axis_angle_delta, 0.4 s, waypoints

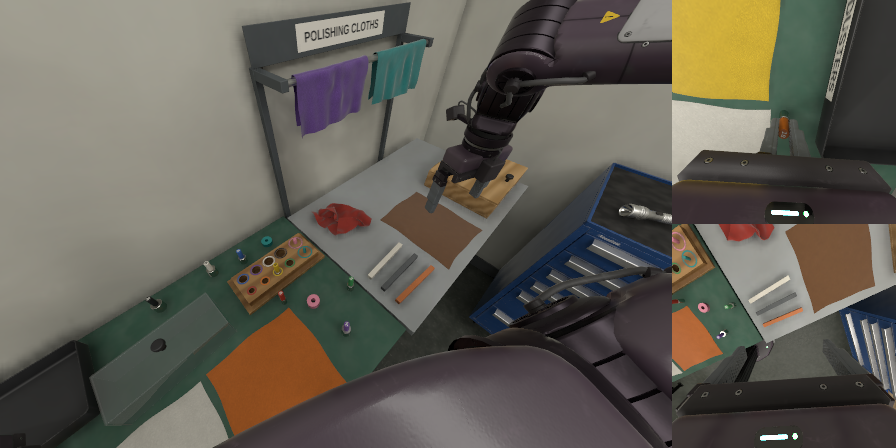R 365 -401 347, 0 0 -100, 0 -100 0, 110. L 266 484 56, 0 0 -100, 93 36 0, 14. Base. Camera 125 -29 681, 61 -25 -75, -38 -92 0

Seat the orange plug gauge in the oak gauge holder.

right position: 0.0 0.0 0.0; rotation: 0.38 -0.92 0.01 0.1
left position: 0.9 -0.4 8.1; rotation: 0.10 -0.20 0.98 0.5; gripper: 0.0
base: 0.0 0.0 0.0
